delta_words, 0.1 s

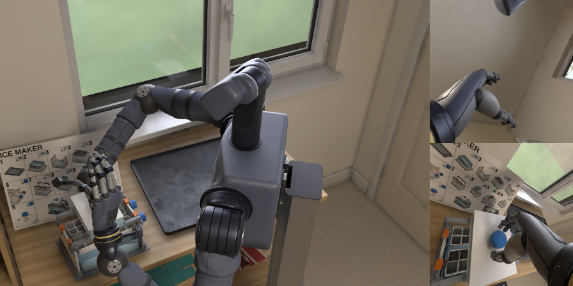R -359 1296 1243, 0 100 0, -5 0 100, 57, tips 15 10 125, 24 83 125, 6 82 125, -10 40 66, -22 39 59. L -265 844 906, -63 -47 62, -55 83 6, 96, tips 15 12 123, 21 -106 124, 4 -106 125, -13 -107 122, -28 -104 102. Base. Camera 1532, 2 64 77, 100 -3 0

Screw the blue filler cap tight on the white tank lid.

R right 0 ccw 24 open 1t500501500i500500500m500500500r500500500l500500500 L right 0 B500500500
